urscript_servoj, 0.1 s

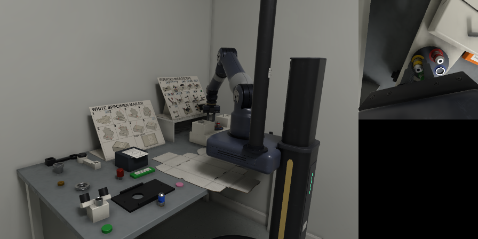R joints 39 66 57 0 57 9, 514 -372 867, 0 0 -100, -75 -67 1, 24. Torso joints 571. Base. Camera -442 996 1265, 66 -72 -22, -74 -68 2
servoj([0.6839, 1.1558, 0.9930, -0.0062, 0.9928, 0.1625])
rq_move(200)
set_torso([0.571])
set_base([0.000, 0.000, 0.0000])

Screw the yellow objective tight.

servoj([0.6840, 1.1566, 0.9909, -0.0047, 0.9975, 0.6414])
rq_move(214)
set_base([0.000, 0.000, 0.0002])
